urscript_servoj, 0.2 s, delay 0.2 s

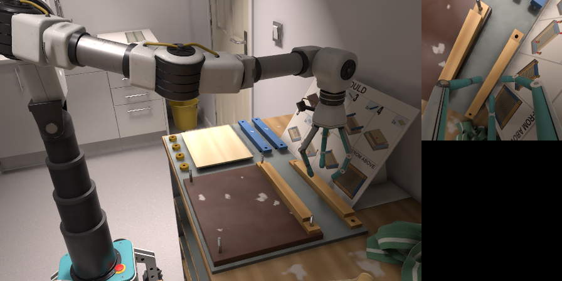R joints 75 36 -76 52 78 -86 15, 713 -402 928, -1 1 -100, 100 0 -1, 52, tips 0 -33 199, 28 16 199, -27 16 199. Torso joints 448. Base. Camera 236 -1099 1459, 21 86 -47, 96 -27 -6
servoj([1.3057, 0.6207, -1.3303, 0.9063, 1.3577, -1.4991, 0.2637])
rq_move(179)
set_thumb([0.000, -0.033, 0.199])
set_index([0.028, 0.016, 0.199])
set_middle([-0.027, 0.016, 0.199])
set_torso([0.448])
set_base([0.000, 0.000, 0.0000])

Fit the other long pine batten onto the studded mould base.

servoj([1.3116, 0.5818, -1.3366, 0.8327, 1.3490, -1.4880, 0.2314])
set_index([0.028, 0.017, 0.199])
set_base([0.000, 0.000, 0.0003])
